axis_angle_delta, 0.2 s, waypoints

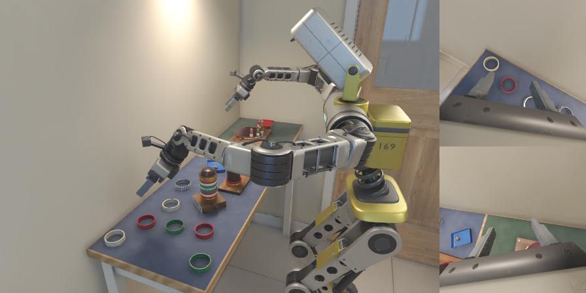R 540 -379 195, 66 13 -74, 21 -98 1, 76. L 631 313 151, 66 9 -74, 14 -99 0, 76. Base. Camera 190 1042 640, 24 -88 -41, -97 -25 -3

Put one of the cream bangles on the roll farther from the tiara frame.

right position: 0.0 0.0 0.0
left position: 3.2 3.5 -2.4; rotation: 0.01 0.02 1.00 1.2
base: 0.0 0.0 0.0
